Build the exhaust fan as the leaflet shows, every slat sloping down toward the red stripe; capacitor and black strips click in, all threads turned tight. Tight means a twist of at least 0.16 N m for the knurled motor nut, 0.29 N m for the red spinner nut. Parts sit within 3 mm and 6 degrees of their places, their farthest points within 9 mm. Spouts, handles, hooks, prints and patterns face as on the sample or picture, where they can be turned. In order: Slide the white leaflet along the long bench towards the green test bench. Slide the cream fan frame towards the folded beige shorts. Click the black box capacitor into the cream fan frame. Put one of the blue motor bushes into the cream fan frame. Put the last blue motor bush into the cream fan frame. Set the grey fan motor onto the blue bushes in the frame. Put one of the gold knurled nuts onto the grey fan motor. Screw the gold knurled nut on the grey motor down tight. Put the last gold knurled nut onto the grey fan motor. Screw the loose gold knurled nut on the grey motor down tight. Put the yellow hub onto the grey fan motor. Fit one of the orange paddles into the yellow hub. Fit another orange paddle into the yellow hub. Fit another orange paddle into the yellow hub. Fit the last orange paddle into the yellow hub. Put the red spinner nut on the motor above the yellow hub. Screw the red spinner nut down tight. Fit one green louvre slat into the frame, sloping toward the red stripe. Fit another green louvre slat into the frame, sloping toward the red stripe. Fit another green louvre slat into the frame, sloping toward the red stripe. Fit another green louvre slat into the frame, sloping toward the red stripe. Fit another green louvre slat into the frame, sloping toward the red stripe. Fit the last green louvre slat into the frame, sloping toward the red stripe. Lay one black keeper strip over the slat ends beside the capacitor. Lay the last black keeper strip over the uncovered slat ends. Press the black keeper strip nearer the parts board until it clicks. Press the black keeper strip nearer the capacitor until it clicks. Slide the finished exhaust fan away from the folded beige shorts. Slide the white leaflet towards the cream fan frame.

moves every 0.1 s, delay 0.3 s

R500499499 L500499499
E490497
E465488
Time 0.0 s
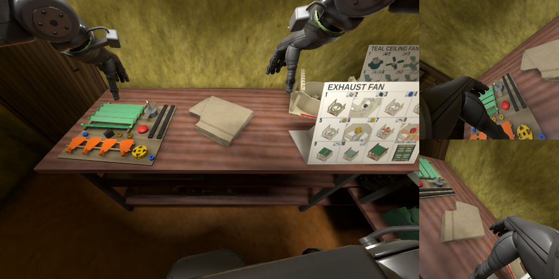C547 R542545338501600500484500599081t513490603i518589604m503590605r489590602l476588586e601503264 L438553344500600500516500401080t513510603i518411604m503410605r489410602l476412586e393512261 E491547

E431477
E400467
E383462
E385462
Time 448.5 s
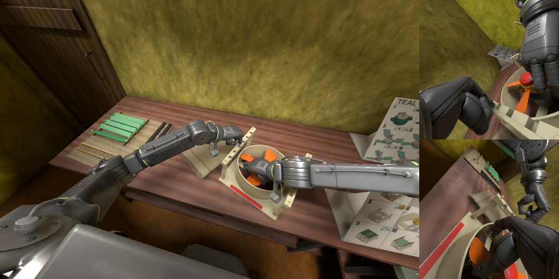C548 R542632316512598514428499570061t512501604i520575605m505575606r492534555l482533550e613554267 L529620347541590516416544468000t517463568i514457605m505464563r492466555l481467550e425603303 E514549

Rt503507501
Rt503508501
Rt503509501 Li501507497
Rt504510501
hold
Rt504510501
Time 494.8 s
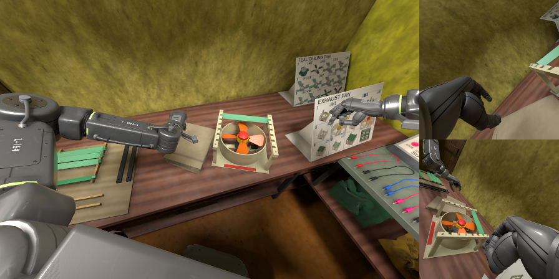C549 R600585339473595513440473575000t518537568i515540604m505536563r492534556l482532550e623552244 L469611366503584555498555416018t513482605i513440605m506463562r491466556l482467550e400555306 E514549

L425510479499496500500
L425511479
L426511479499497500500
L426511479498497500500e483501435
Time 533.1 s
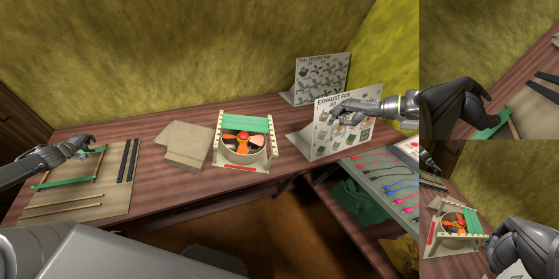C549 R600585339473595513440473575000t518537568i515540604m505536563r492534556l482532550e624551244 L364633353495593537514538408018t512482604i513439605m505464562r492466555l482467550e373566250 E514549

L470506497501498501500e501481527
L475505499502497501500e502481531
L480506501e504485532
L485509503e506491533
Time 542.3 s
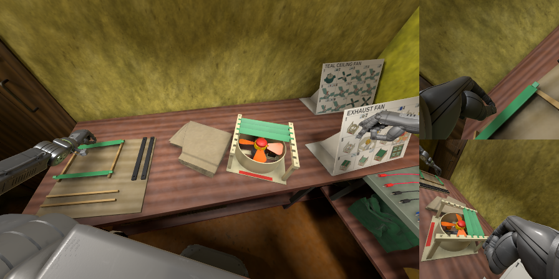C549 R614585324474595515446473580000t518537568i515540604m505536563r492534556l482532550e627553228 L362635363496591541509541409000t512465604i514456605m505464557r492465551l482466546e374572258 E514549

R520499473500504500500 L528498507501504500500 B504506515
R515499478 L522499505 B503505512
R511500484499502500500 L516499503500502500500 B502504507
R506500490 B501502503
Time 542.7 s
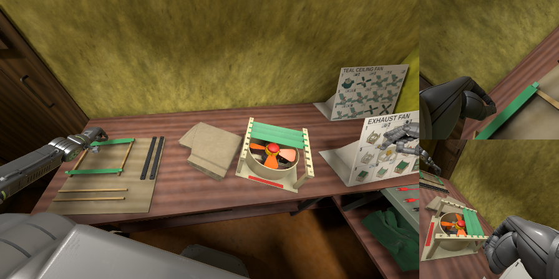C549 R624585313475595517452472583000t518537568i515540604m505536563r492534556l482532550e627554217 L374635367499591541503541409000t512465604i514456606m505464557r492465551l482466546e375576259 E514549

L504499500500501500500t501496498
hold
Li501504499
L500499499
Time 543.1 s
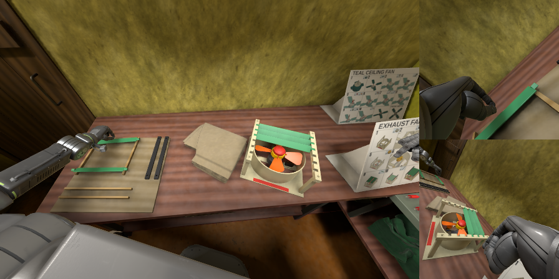C549 R629585306476595517454473585000t518537568i515540604m505536563r492534556l482532550e627554211 L381635369500591541500541409000t512465604i514456606m505464557r492465551l482466546e377579260 E514549

R500499499 Lt500496499
hold
hold
L498501502495499500500t501497499i500502499
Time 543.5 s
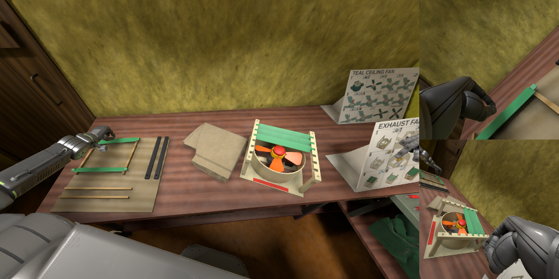C549 R629585306476595517454473585000t518537568i515540604m505536563r492534556l482532550e627554211 L381635369500591541500541409000t513465604i515456606m505464557r492465551l482466546e377579260 E514549

L497504506490499499500t500503500i499496500m500500501r500501501l500500501
L491506510484497499500t500513500i498487500m500500504r500501503l501501502e500467535
L485507511480495499500t500517500i498483500m500500505r500501504l501501503e505480535
L482506511478495499500t500514500
L485507511477496498500
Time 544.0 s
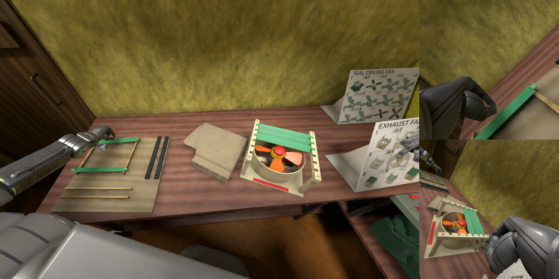C549 R629585306476595517454473585000t518537568i515540604m505536563r492534556l482532550e627554211 L381636370500593537500537407000t512466604i515455606m505464558r492465551l482466547e376576263 E514549

L492507510480498497500l500500501
L497505508484499497500i500499500
L499503505490499498500
R500500499 Lt500499500
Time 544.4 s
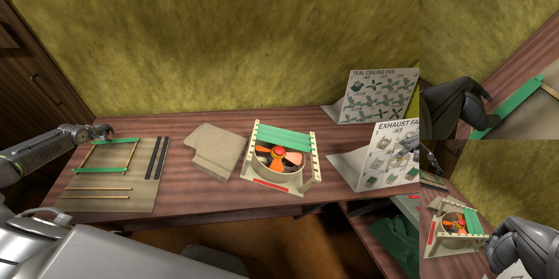C549 R629586306476596517454473585000t518537568i515540604m505536563r492534556l482532550e627554211 L376639373500599515506515401018t512482604i513439606m505464562r492466555l483467549e379574273 E514549

hold
L500499499i500501500
hold
hold
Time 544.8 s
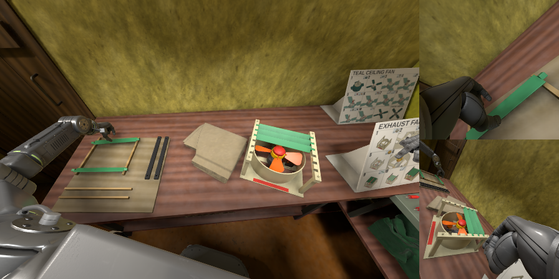C549 R629586306476596517454473585000t518537568i515540604m505536563r492534556l482532550e627554211 L375641375503600501507501400019t512483604i513438606m505464562r492466555l482467550e383580279 E514549

hold
hold
hold
L499499499
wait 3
L500505499
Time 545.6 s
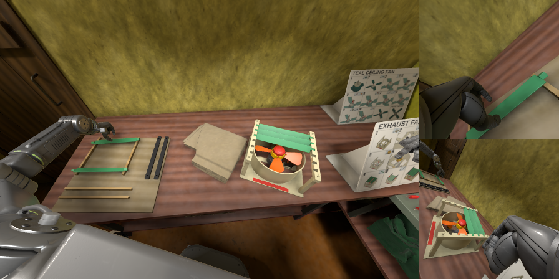C549 R629586306476596517454473585000t518537568i515540604m505536563r492534556l482532550e627554211 L375641375502600501508500400018t512482604i513439606m505464562r492466555l482467550e384580280 E514549

L500510498
L500515498
L500516498
L500515499
L500513499
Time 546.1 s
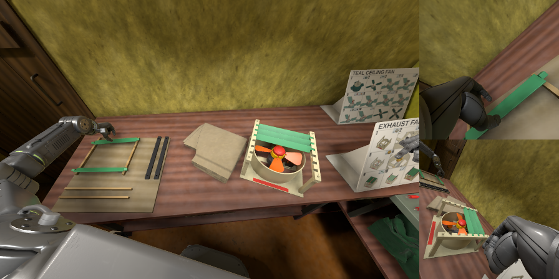C549 R629586306476596517454473585000t518537568i515540604m505536563r492534556l482532550e627554211 L375641375503600501508500400018t512482604i513439606m505464562r492466555l482467550e384580280 E514549

hold
L500504499
hold
hold
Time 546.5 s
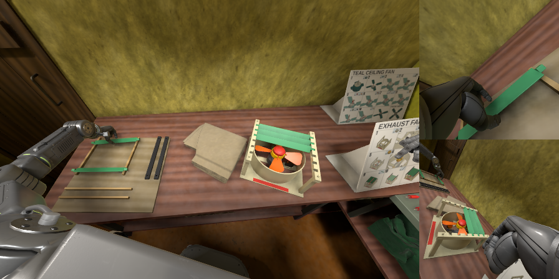C549 R629586306476596517454473585000t518537568i515540604m505536563r492534556l482532550e627554211 L375647375503600501508500400018t512482604i513439606m505464562r492466555l482467550e386583281 E514549

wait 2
L501500500t500498501i500504500
Lt500496501i500507500
Lt500496500
Lt500499499i500503499
